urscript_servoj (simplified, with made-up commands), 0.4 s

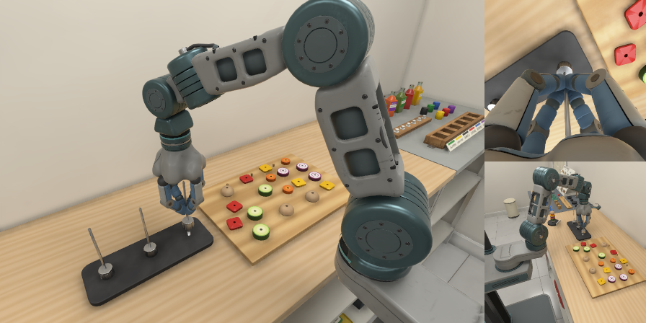R joints 6 -30 19 99 0 62 -167, 579 143 102, 0 0 -100, -98 -20 0, 0, tips 0 -8 157, 8 0 157, 0 9 158, -9 0 157. Torso joints 581. Base. Camera 115 343 516, 67 -53 -52, -62 -78 -1
servoj([0.1029, -0.5309, 0.3338, 1.7358, 0.0044, 1.0737, -2.9225])
rq_move(255)
set_thumb([0.000, -0.008, 0.157])
set_index([0.008, 0.000, 0.157])
set_middle([0.000, 0.009, 0.158])
set_ring([-0.009, 0.000, 0.157])
set_torso([0.581])
set_base([0.000, 0.000, 0.0000])

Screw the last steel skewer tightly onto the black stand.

servoj([0.1040, -0.5386, 0.3640, 1.7644, 0.0042, 1.0127, -2.9158])
set_thumb([0.001, 0.016, 0.140])
set_index([-0.025, 0.002, 0.132])
set_middle([0.000, -0.027, 0.131])
set_ring([0.023, 0.000, 0.132])
set_base([0.000, 0.000, 0.0003])
